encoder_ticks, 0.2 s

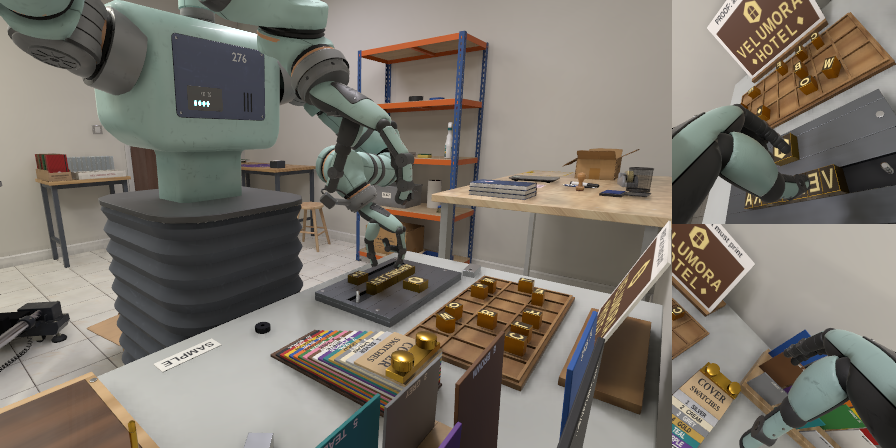R joints 100 52 -97 118 -147 82 -104, 468 -86 250, 0 0 -100, 100 0 0, 81, tips 13 -10 103, 18 89 104, 3 90 105. L joints 30 44 -65 131 53 -131 146, 334 165 72, -1 -1 -100, -91 -41 1, 18, tips 13 -18 104, 12 -61 105, 6 -37 60. Torso joints 321. Base. Camera 713 -421 303, -64 74 -22, 76 65 0
3189,2634,948,3394,373,2976,862,81,13,-10,103,18,89,104,3,90,105,2390,2549,1313,3534,2657,560,3715,18,13,-18,104,12,-61,105,6,-37,60,321,0,0,2048

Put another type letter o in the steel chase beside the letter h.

3190,2636,949,3397,374,2978,862,81,13,-10,103,18,89,104,3,90,105,2349,2392,1467,3401,2737,357,3833,18,13,-18,104,12,-60,105,6,-37,61,321,0,0,2048
